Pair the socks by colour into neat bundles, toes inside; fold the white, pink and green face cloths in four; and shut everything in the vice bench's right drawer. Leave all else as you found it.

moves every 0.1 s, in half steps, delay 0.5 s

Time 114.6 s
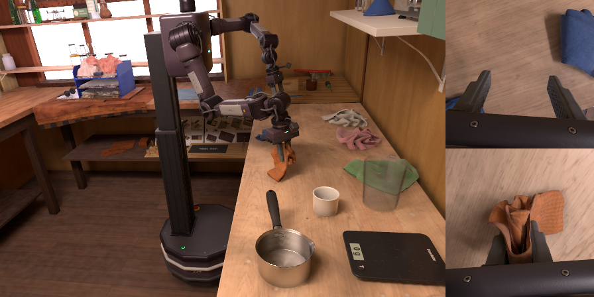C525 R549640521511599499408510462020e483606585 L569627666522596486446500416068e540537745

R519494443497526490500
R519496443497526490500
R519496445498526492500
R521496444498524492500
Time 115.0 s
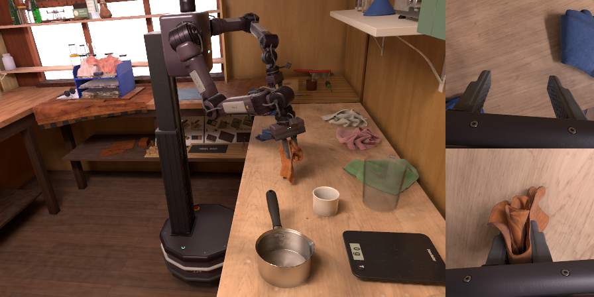C525 R554634509517598496403516482020e487603578 L569627666522596486446500416068e540537745

R518498447498522492500
R512496461498516494500
R506496477499510496500
R502496491
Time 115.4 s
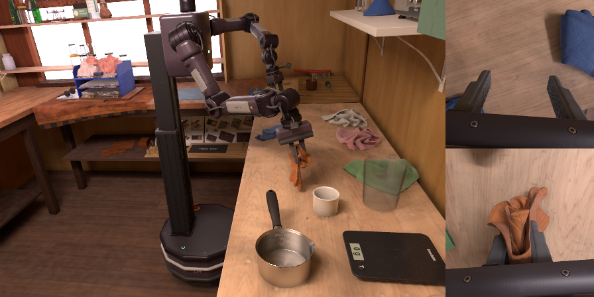C525 R558634498521597491402521499019e489600572 L569627666522596486446500416068e540537745

hold
hold
hold
hold
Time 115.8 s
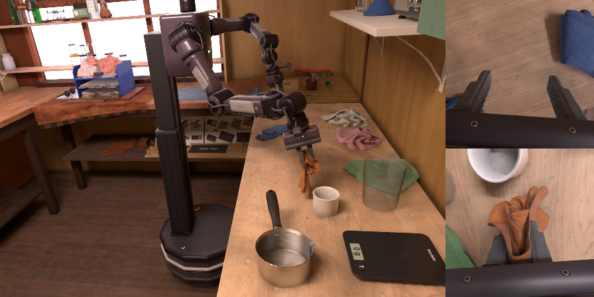C525 R562634487524596488404525512019e492595565 L569627666522596486446500416068e540537745

hold
hold
hold
hold
